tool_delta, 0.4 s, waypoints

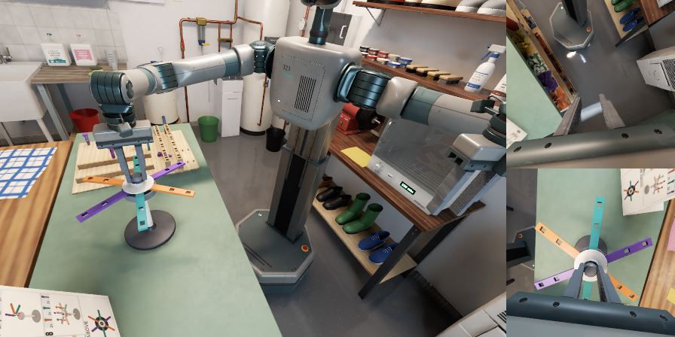R -300 461 524, 1 100 0, -92 0 -40, 30. L 446 323 339, 1 100 0, 100 -1 5, 44. Base. Camera 1595, 6 60 79, 100 -10 0

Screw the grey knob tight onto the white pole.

R499501499500500501490 L500500500500500500500 B500500500
